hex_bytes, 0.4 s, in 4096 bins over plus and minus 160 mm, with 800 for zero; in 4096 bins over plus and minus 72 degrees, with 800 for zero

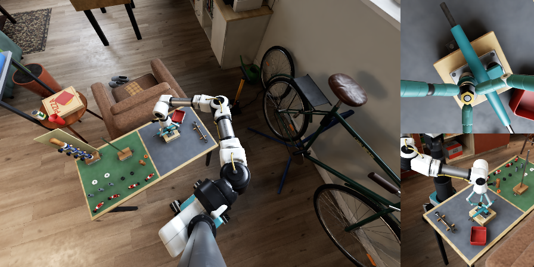R -236 1084 513, 0 100 0, 46 0 89, 25, tips 0 -19 168, 17 9 168, -16 9 167. Camera 1165, 0 91 42, 100 0 0

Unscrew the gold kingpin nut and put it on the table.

8028027FF8067FBD2CDBC800800800800800800800800800
